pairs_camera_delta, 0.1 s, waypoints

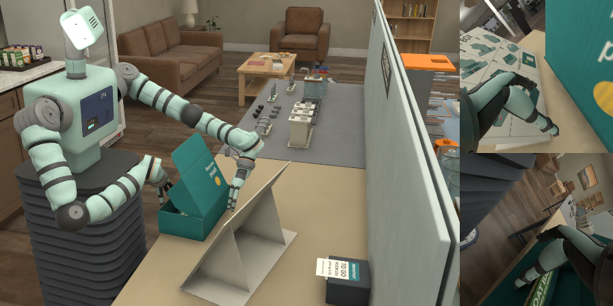R -223 172 1590, 17 91 37, 16 -40 90, 81, tips 13 -11 103, 18 89 104, 3 89 106. L 12 162 1533, -16 88 44, 20 -41 89, 81, tips 12 11 103, 18 -87 105, 3 -89 105. Base. Camera 878, -1 -91 -41

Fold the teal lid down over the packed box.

R: position x=+6 y=+1 z=-2 rotation rx=+0.0 ry=+0.0 rz=+0.0 thumb thumb_x=-1 thumb_y=-1 thumb_z=+0 index index_x=+0 index_y=+0 index_z=+0 middle middle_x=+0 middle_y=+0 middle_z=+0 | L: position x=+0 y=+0 z=+1 thumb thumb_x=+0 thumb_y=+0 thumb_z=+0 index index_x=+0 index_y=-2 index_z=-1 middle middle_x=+0 middle_y=-1 middle_z=+0 | base forward=+0 left=+0 turn_left=+0.0
